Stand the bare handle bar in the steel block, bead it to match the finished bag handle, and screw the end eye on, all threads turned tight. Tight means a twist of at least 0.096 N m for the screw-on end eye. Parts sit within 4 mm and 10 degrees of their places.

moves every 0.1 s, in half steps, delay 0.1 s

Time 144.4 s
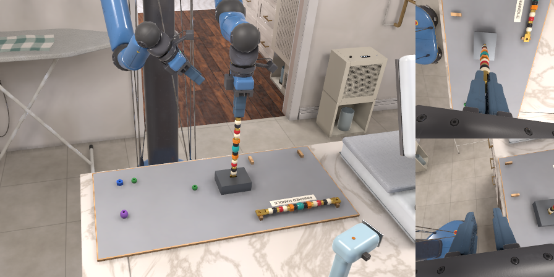C534 R501657566568571521529500404028e434661613 L529660516500600500510500401008e524611595

L500500500500504500506
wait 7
L500500500500502500526
hold
hold
hold
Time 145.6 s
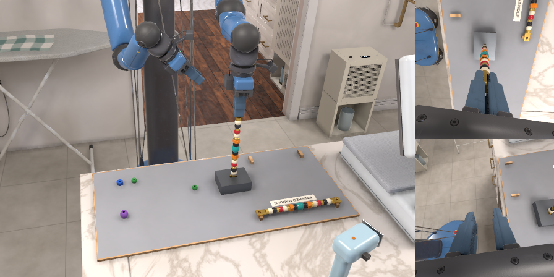C534 R501657566568571521529500404028e434661613 L529660515500600500509500400008e524611595

hold
hold
L498494500
L498484502
L502466502
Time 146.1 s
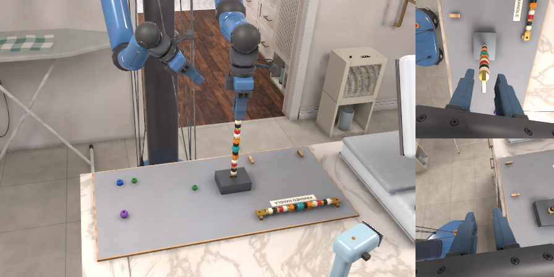C534 R501657566568571521529500404028e434661613 L529659515500600500508500400034e524611594

L506448500500498500500
L520446503500496500500
L544460506500492500500
L566476510500488500500
L582490510500486500500
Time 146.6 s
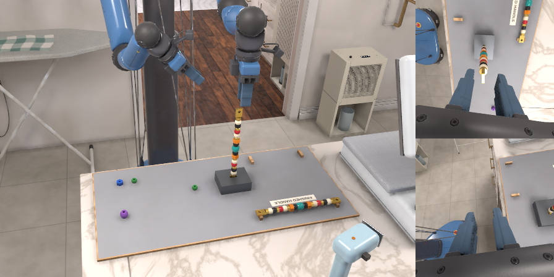C534 R501657566568571521529500404028e434661613 L534648516500600500512500401034e527607594

L578500510500486500500
L560500509500490500500
L536500506500494500500
L514498503
L502498500
